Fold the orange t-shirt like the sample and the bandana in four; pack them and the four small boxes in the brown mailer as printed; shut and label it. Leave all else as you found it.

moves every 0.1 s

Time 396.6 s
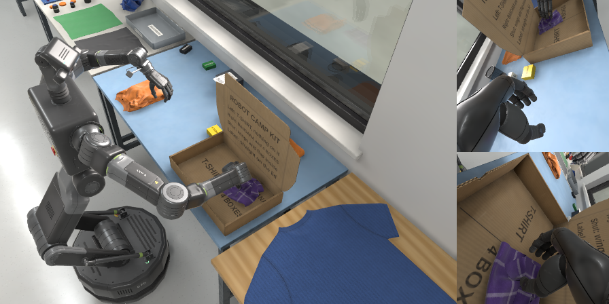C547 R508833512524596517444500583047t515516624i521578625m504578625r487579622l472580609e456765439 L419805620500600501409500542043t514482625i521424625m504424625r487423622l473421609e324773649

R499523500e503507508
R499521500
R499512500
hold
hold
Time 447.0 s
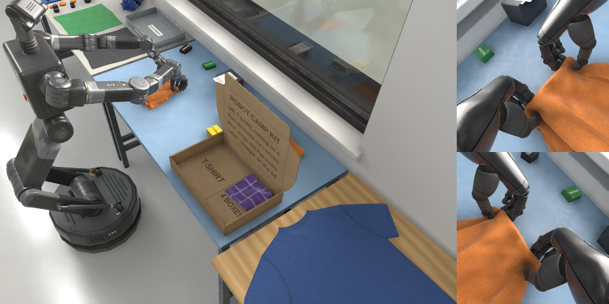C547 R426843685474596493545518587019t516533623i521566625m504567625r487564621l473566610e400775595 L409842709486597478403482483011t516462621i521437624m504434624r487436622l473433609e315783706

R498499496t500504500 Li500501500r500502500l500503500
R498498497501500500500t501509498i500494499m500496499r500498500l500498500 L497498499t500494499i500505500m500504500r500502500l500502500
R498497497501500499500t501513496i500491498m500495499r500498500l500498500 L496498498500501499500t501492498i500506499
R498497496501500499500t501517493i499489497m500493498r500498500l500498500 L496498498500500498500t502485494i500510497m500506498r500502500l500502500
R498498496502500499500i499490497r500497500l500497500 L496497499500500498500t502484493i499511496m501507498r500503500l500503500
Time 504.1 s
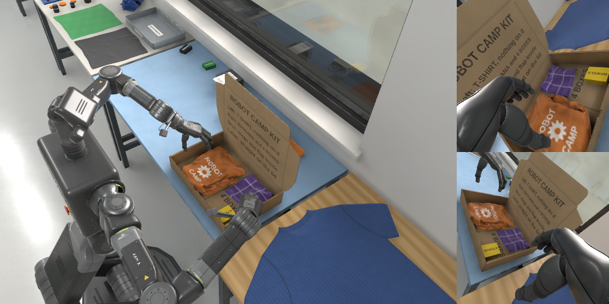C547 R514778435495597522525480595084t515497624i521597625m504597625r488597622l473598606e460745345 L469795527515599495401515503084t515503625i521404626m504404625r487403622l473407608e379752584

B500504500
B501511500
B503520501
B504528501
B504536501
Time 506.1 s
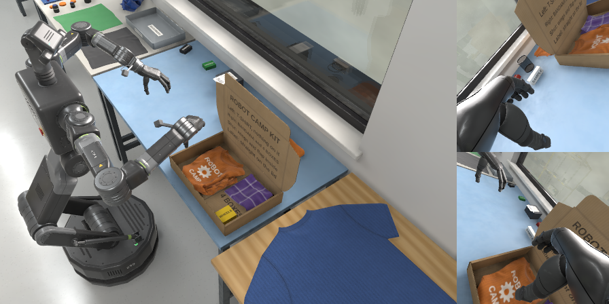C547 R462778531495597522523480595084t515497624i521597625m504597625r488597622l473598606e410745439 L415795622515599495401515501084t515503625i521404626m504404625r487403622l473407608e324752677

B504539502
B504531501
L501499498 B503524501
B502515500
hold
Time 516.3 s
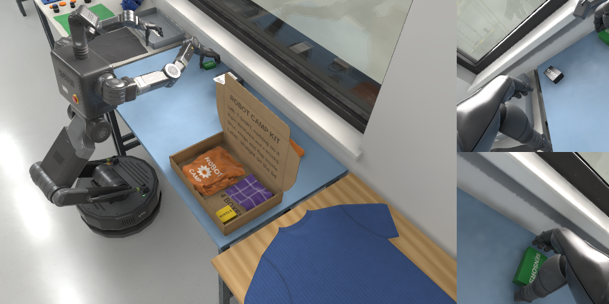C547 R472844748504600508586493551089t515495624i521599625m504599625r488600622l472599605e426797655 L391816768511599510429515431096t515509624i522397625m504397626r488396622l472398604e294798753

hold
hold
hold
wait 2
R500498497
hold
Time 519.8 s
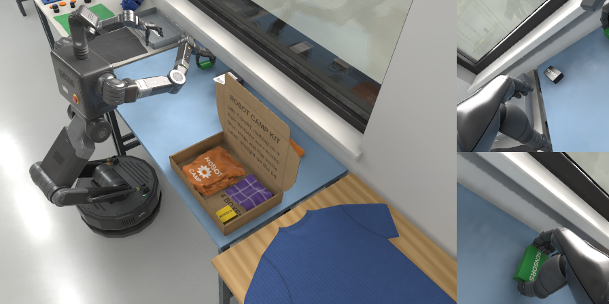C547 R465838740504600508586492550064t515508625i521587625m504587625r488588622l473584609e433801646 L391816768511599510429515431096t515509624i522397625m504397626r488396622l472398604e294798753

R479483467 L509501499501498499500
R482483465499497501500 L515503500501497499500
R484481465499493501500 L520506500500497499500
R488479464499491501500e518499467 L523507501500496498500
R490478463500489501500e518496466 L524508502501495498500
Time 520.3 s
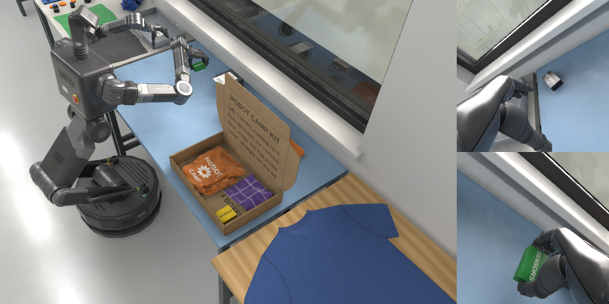C547 R457828722503600508581492559064t515508625i521587625m504587625r488588622l473584609e443805629 L401819769513599511434517427096t515509624i522397625m504397626r488396622l472398604e302800752

R492477462500488501500 L524508503501495498500
R494478461499488501500 L524509504501496498500
R495478461499488500500 L523509506501496497500
R494479461500488500500 L521510507501495498500
R493482461500488501500 L520512508500496499500
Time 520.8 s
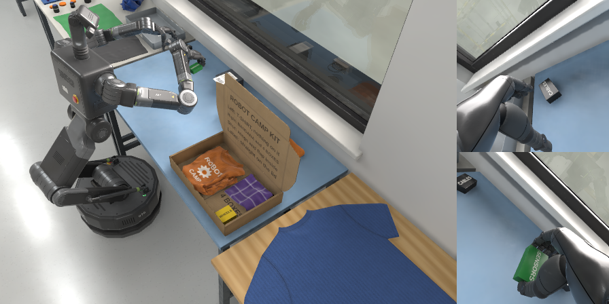C547 R453818702502600509566492575064t515508625i521587625m504587625r488588622l473584609e450803610 L413825773515598513440519422096t515509624i522397625m504397626r488396622l472398604e314803749

R491485461499488501500 L520512509500497499500
R489487462499486501500 L519513509501497499500
R488488462500484501500 L518514509501497499500
R487490461500483501500e501491456 L518515510500497500500e519500493
R485491462500484500500 L518515511500497500500e520498493
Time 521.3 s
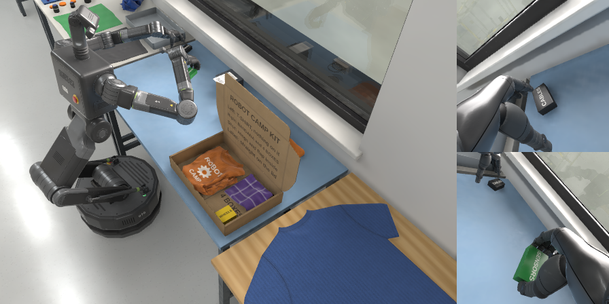C547 R447812681499600509544492590064t515508625i521587625m504587625r488588622l473584609e452800588 L424833778514598514445519419096t515509624i522397625m504397626r488396622l472398604e324805746

R485492464500485500500 L518513512
R486494469500486501500 L516512513500498500500r500501500
R489495476500489501500 L515511518499498501500
R492497482499492501500 L513511521497499501500t500499500i499501500m500501500
R495498490 L509510517496500502500t500495501
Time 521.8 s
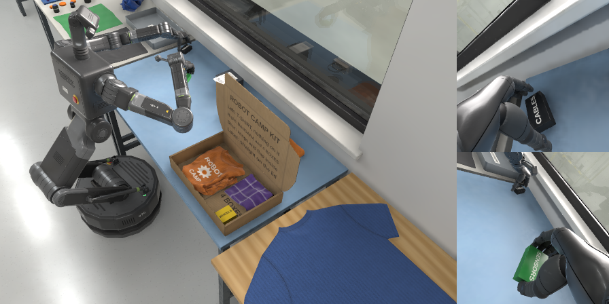C547 R442810668497600508525493597064t515508625i521587625m504587625r488588622l473584609e450796570 L433840787512599511447515417095t515508624i521398626m504398626r488397622l472398604e336802741

R497498498500499500500 L505510510495500503500t500499500r500501500l500501500
L502507505496500502500
L500506502497500502500
L499502501498500501500l500502501
hold
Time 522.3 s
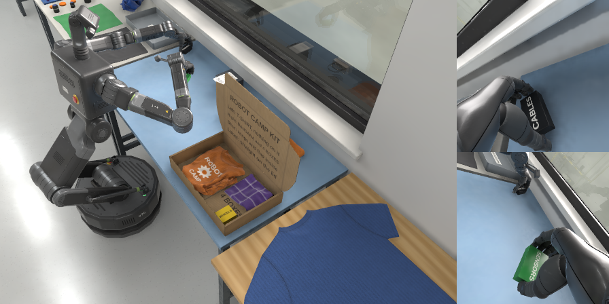C547 R442810668497600508525493597064t515508625i521587625m504587625r488588622l473584609e450796570 L434844789508600504446508416094t515507624i521398625m504398626r488398622l473400604e343800737

L498499500l500501501
hold
hold
Ll499499499
L498499501
R498499501 L497498501
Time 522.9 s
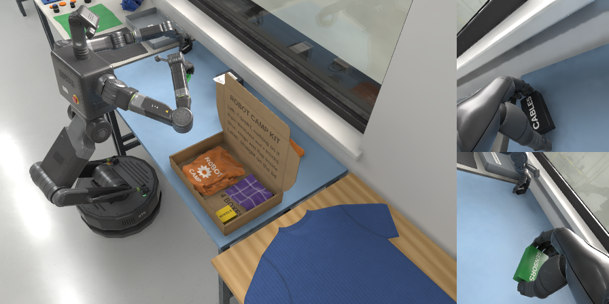C547 R442810668497600508525493597064t515508625i521587625m504587625r488588622l473584609e450796570 L434844789508600505446508416094t515507624i521398625m504398626r488398622l472400604e342800737

Ll501501501
L498499500
hold
L499499500l499499499
Lt500494500i500505500m500504500r500504500l499503501
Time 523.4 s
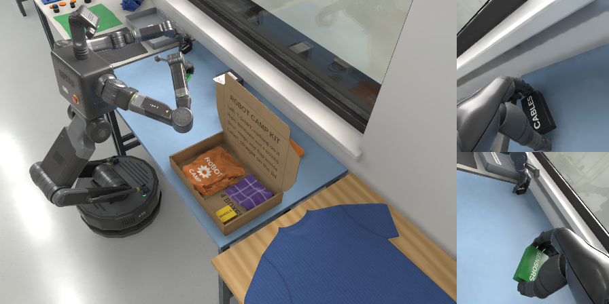C547 R442810668497600508525493597064t515508625i521587625m504587625r488588622l473584609e450796570 L434844789508600505446508416094t515507624i521399625m504398626r488398622l473401605e342800737

hold
Li500504500m500504500r500504500
Lt500498500i501500500m500501500r500503500
Lt500493501i500504501m500502500r500506500l499500500
Lt500494500i500505500m500504500r500504500l500506501
Li500510500m500510500r500508500l500505501
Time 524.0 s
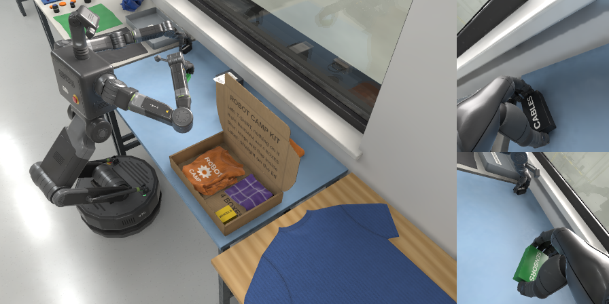C547 R442810668497600508525493597064t515508625i521587625m504587625r488588622l473584609e450796570 L434844789508600505446508416076t515497625i521407626m504404626r488407622l473410609e342800737

Lt500497500i500508500m500511500r500505500
Rt499518499i500490500m501494500 Lt500496500i500498500m500499500r500502500l499494498
Lt501487501i500499501m500496500
Lt501480500i500503501m500498500
Lt501484500i500508501m500504500
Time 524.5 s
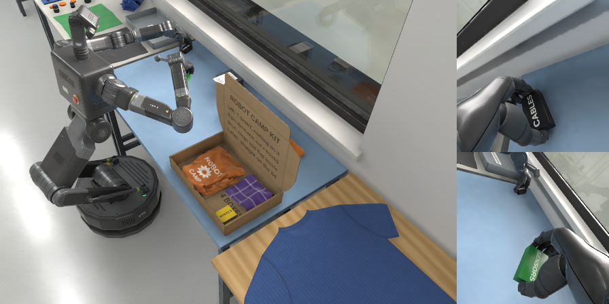C547 R442810668497600508525493597064t514508625i521587626m505587625r488588622l473584609e450796570 L434844789508600505446508416071t515492625i521406626m504406626r488410622l473412609e342800737

Li500512500m500507499r500502500l499498499
Lt500487499m500508499
Lt500486499
Lm500505500
Rt501518498r499498500 Li499509500
hold
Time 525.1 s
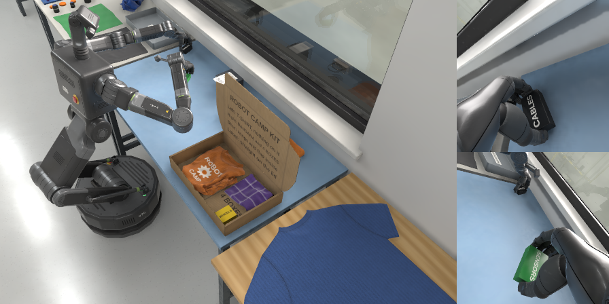C547 R442810668497600508525493597064t514508624i521587626m505587626r487588622l473584609e450796570 L434844789508600504446508416070t515493625i521408625m504408625r488412622l473413610e342800737

hold
L495494495
L491490489
L487485483
L483482479
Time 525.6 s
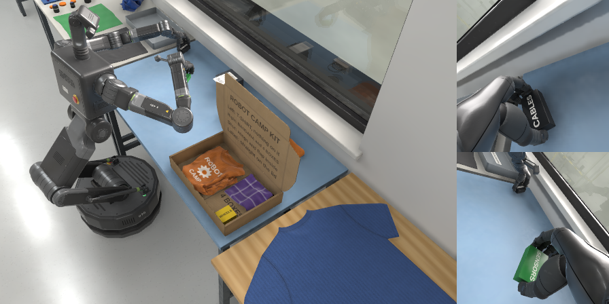C547 R442810668497600508525493597064t515508624i521587626m505587626r487588622l473584609e450796570 L430839784508600505446508416070t515493625i521408625m504408625r488412622l473413610e337802740

L479480475e476502512
L477479472e476501512
L475477472499504500500e475500512
Rt502518499i499490500r501498500 L474476473499508501500
L475473475500512501500
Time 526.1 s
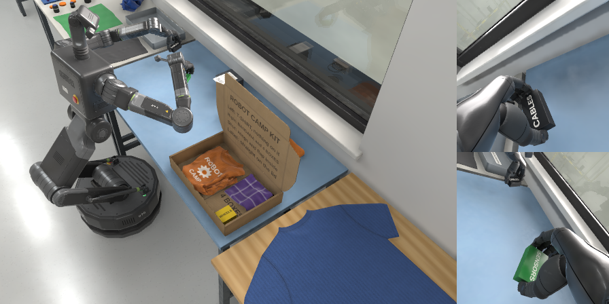C547 R442810668497600508525493597064t515508624i521587626m505587626r488588622l473584609e450796570 L418828769508600505440509421070t515493625i521408625m504408625r488412622l473413610e323802747

L475472475500516500500
L474472476499517500500
L473472476499517501500
L473476476499517501500
L472480476499517500500
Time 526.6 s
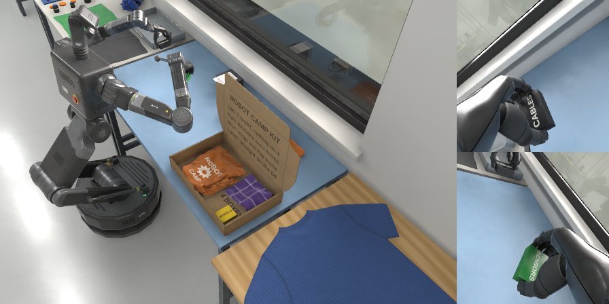C547 R441810668497600508525493597064t516508624i521587626m505587626r488588622l473584609e450796570 L404814756509600502419508442070t515493625i521408625m504408625r488412622l473413610e309800752

L470484478499517500500e470493506
L468487479500517500500
R499498500 L466489480500517500500
L465491481499517500500
L466492483499516500500
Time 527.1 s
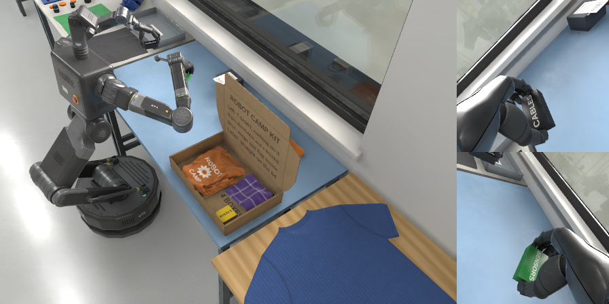C547 R441810668497600508525493597064t516508624i521587626m505587626r488588622l473584609e450796570 L387809746509600499405509469070t515493625i521408625m504408625r488412622l473413610e291797753

Rt499518499m500494499 L469494486499514500500
L475496489499511500500
L482497493499508500500
L490498496
hold
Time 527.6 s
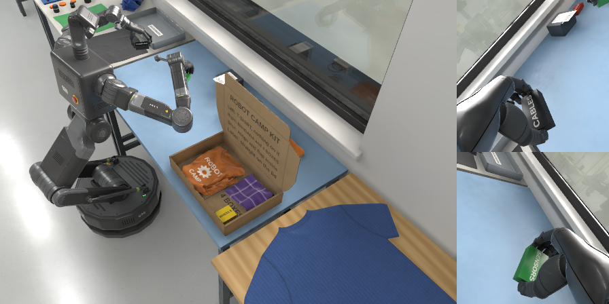C547 R441810668497600508525493597064t515508625i521587626m504587625r488588622l473584609e450796570 L377808741509600497402509483070t515493625i521408625m504408625r488412622l473413610e279796752

L499499499500500501500
hold
hold
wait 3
L500499499
hold
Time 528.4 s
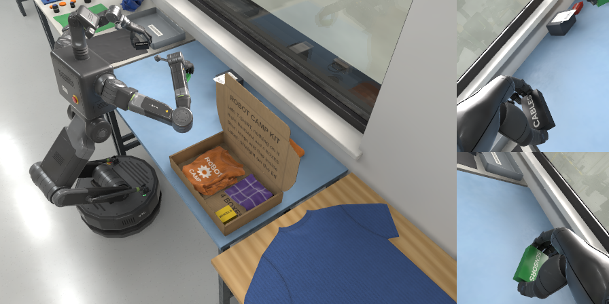C547 R441810668497600508525493597064t515508625i521587626m504587625r488588622l473584609e450796570 L377808741508600497402508483070t515493625i521408625m504408625r488412622l473412610e280796752

hold
hold
R499496499 L499495499
R498488499e498495501 L498487499501500499500e501495497
R498479499e495489502 L498479499e502490494
R499474498e494484502 L498475498e503485493
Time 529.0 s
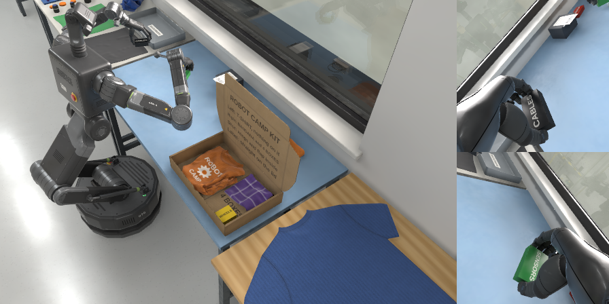C547 R441804668497600508525493597064t515508625i521587626m504587625r488588622l473584609e449794571 L377801741509600498402509483070t515493625i521408625m504408625r488412622l473412609e280793751

R499477499e495484502 L499477499e504485494
R500481500e495485502 L500481500e503486494
R500489501e496492502 L501489501e503492495
R500497500e498500502 Le503500497
L500500500
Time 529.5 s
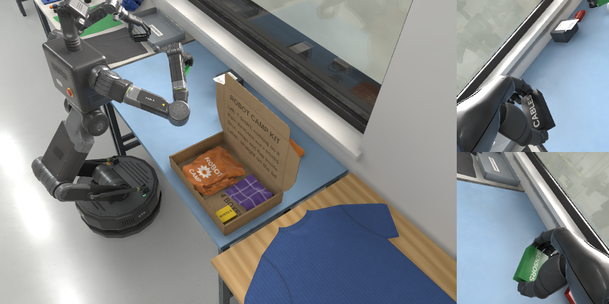C547 R441798668497600508525493597064t515508625i521587626m504587625r488588622l473584609e447788572 L377796741509600498402508483070t515493625i521408625m504408625r488412622l473412609e282788748

L500499500500500500500
hold
hold
B499499500
Rt501518498r500498500 B494494499
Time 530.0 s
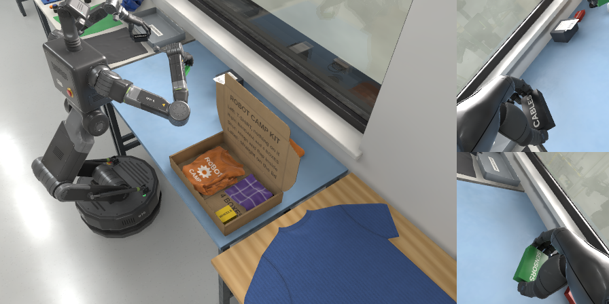C547 R441798668497600508525493597064t515508625i521587626m504587625r488588622l473584609e447788572 L377796741509600498402508483070t515493625i521408625m504408625r488412622l473411609e282789748

B487485497
L499497495500500500500 B479476496
R501498494 B472468495
B466461493
B462456492
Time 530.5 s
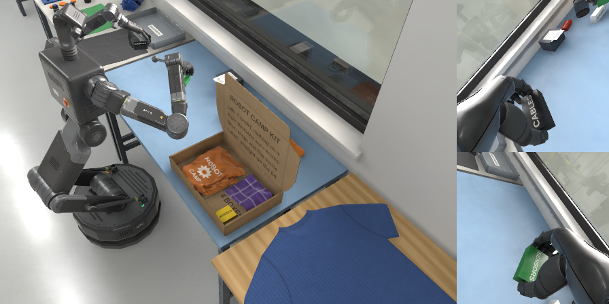C547 R443798644497600508527493596064t515508624i521587626m504587625r488588622l473584609e447788551 L380795718509600497401508485070t515493625i521408625m504408625r488412622l473411609e285789731

B459454492
B457452492
B457451491
B458452491
B461456492
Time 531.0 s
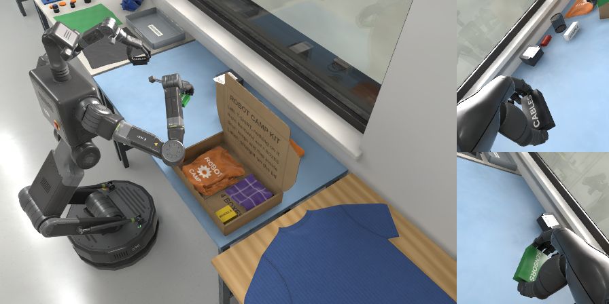C547 R446798605497600508530493595064t515508624i521587626m504587625r488588622l473584609e446788513 L385795681509600497401508488070t515493625i521408625m504408625r488412622l473411609e290789697

B465461493
B471466494
B478474496
B484482497
B492491498
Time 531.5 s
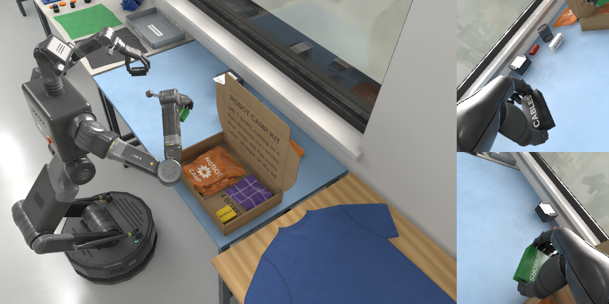C547 R446798583498600509532493595064t515508624i521587626m504587625r488588622l473584609e445789489 L387795660509600497401508490070t515493625i521408625m504408625r488412622l473411609e293789676

B498495499
B499493500
B498487499
B496479498
B495471497
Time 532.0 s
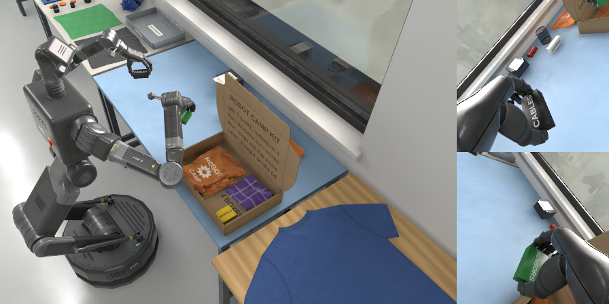C547 R450798578498600508532493595064t515508624i521587626m504587625r488588622l473584609e448788483 L391796656509600496401508490070t515493625i521408625m504408625r488412622l473411609e297789670

B494465496
B493459495
B492454495
B491448495
L500498498 B490445495
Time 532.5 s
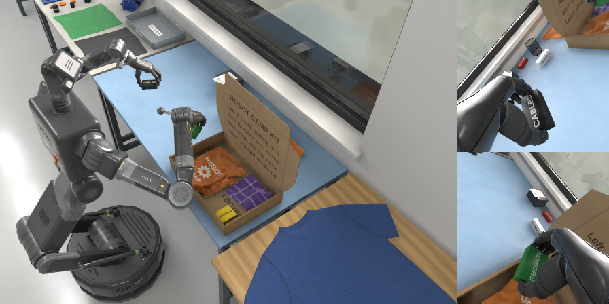C547 R463798554498600508534493594064t515508624i521587626m504587625r488588622l473584609e459788461 L406796633509600496401508492070t515493625i521408625m504408625r488412622l473411609e311789651

B489440494
B489437494
B488434493
B488434493
B488433493
